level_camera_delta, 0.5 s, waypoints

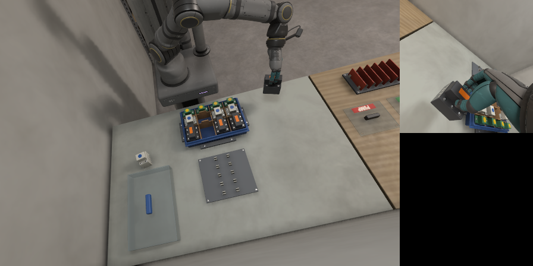R 192 613 547, 1 100 0, -20 0 -98, 23, tips 13 21 104, 18 56 105, 3 57 106. Base. Camera 773, -15 87 46, 99 17 0

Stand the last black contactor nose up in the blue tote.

R350500421500572501485t501519494i500489497m500493497 B500500500
